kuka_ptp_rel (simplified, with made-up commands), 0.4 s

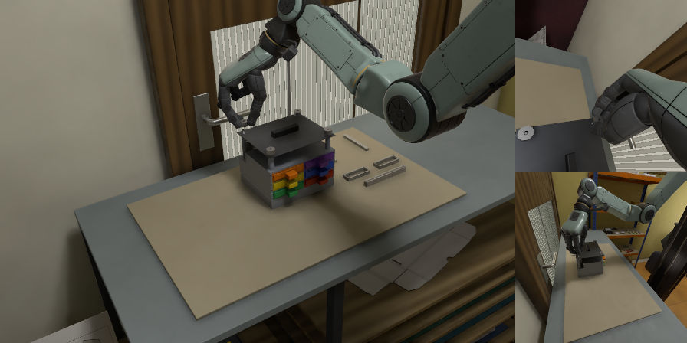R joints -14 30 81 28 -86 -47, 667 259 177, 0 0 -100, 42 91 0, 8, tips 19 41 149, 30 68 149, 8 68 149, -13 52 67. Torso joints 828. Base. Camera -287 491 654, 82 -22 -53, -29 -95 -6

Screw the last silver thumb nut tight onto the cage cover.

PTP_REL {A1 -0.08, A2 0.58, A3 -1.19, A4 -0.05, A5 0.14, A6 -0.87}
GRIP(0.0)
SET_thumb({thumb_x 0.7, thumb_y 2.7, thumb_z -0.2})
SET_index({index_x 0.0, index_y -1.1, index_z -0.2})
